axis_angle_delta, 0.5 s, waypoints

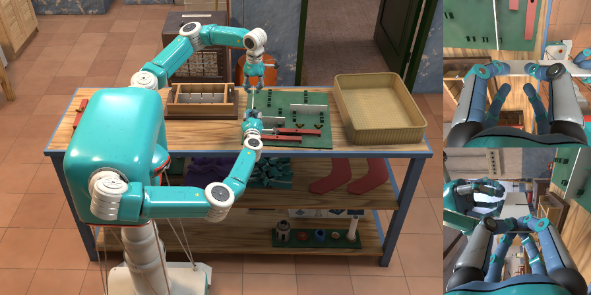R 448 282 206, 1 100 0, -71 1 -70, 2, tips 0 -9 122, 9 0 123, 0 7 123, -7 0 122. L 453 394 247, -2 1 -100, 68 -73 -2, 32, tips 0 23 123, 22 0 123, 0 -23 123, -22 0 123. Base. Camera 429 -1112 1240, -6 75 -65, 100 4 -4

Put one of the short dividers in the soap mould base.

right position: 0.0 0.0 0.0; gripper: 0.0; thumb: 0.0 2.2 -1.7; index: -3.4 0.4 -3.1; middle: -0.1 -3.4 -3.2; ring: 3.0 0.4 -2.6
left position: 0.1 0.0 -1.6; rotation: 0.22 -0.92 -0.32 0.1; gripper: 3.2; thumb: 0.0 0.0 0.0; index: 0.1 0.0 0.0; middle: 0.0 0.0 0.0; ring: 0.0 0.0 0.0
base: 0.0 0.0 0.0
